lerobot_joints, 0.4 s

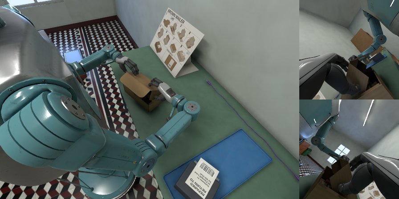R joints 23 12 -9 76 101 -87 -83, 422 -63 918, -7 77 -64, 4 64 77, 55, tips 16 11 124, 21 82 125, 4 82 125. L joints 11 13 1 89 99 -83 -80, 406 105 917, 7 -77 -64, -17 62 -76, 55, tips 16 -12 125, 21 -82 125, 4 -82 125. Torso joints 355. Base. Camera 121 -430 1467, 36 49 -79, 78 -62 -2
{"right_j1.pos": 22.6, "right_j2.pos": 11.7, "right_j3.pos": -8.5, "right_j4.pos": 75.8, "right_j5.pos": 100.9, "right_j6.pos": -86.7, "right_j7.pos": -83.5, "right_grip.pos": 58, "right_thumb_x.pos": 15.6, "right_thumb_y.pos": 11.5, "right_thumb_z.pos": 124.4, "right_index_x.pos": 20.8, "right_index_y.pos": 81.9, "right_index_z.pos": 125.1, "right_middle_x.pos": 3.7, "right_middle_y.pos": 81.9, "right_middle_z.pos": 124.7, "left_j1.pos": 11.0, "left_j2.pos": 12.9, "left_j3.pos": 1.2, "left_j4.pos": 88.8, "left_j5.pos": 99.2, "left_j6.pos": -82.8, "left_j7.pos": -79.9, "left_grip.pos": 58, "left_thumb_x.pos": 16.3, "left_thumb_y.pos": -11.7, "left_thumb_z.pos": 124.7, "left_index_x.pos": 21.3, "left_index_y.pos": -82.3, "left_index_z.pos": 125.5, "left_middle_x.pos": 4.1, "left_middle_y.pos": -81.8, "left_middle_z.pos": 125.0, "t1.pos": 355.0, "forward.pos": 0.0, "left.pos": 0.0, "turn_left.pos": 0.0}

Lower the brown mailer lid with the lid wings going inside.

{"right_j1.pos": 22.5, "right_j2.pos": 12.4, "right_j3.pos": -8.0, "right_j4.pos": 76.1, "right_j5.pos": 101.2, "right_j6.pos": -86.9, "right_j7.pos": -82.8, "right_grip.pos": 56, "right_thumb_x.pos": 15.8, "right_thumb_y.pos": 13.5, "right_thumb_z.pos": 124.4, "right_index_x.pos": 21.8, "right_index_y.pos": 80.9, "right_index_z.pos": 125.0, "right_middle_x.pos": 3.7, "right_middle_y.pos": 82.1, "right_middle_z.pos": 124.8, "left_j1.pos": 10.6, "left_j2.pos": 13.9, "left_j3.pos": 2.4, "left_j4.pos": 89.8, "left_j5.pos": 100.0, "left_j6.pos": -83.2, "left_j7.pos": -78.6, "left_grip.pos": 55, "left_thumb_x.pos": 15.4, "left_thumb_y.pos": -13.7, "left_thumb_z.pos": 124.7, "left_index_x.pos": 21.4, "left_index_y.pos": -80.7, "left_index_z.pos": 125.0, "left_middle_x.pos": 4.1, "left_middle_y.pos": -81.5, "left_middle_z.pos": 125.1, "t1.pos": 355.0, "forward.pos": -0.1, "left.pos": 0.1, "turn_left.pos": 0.0}
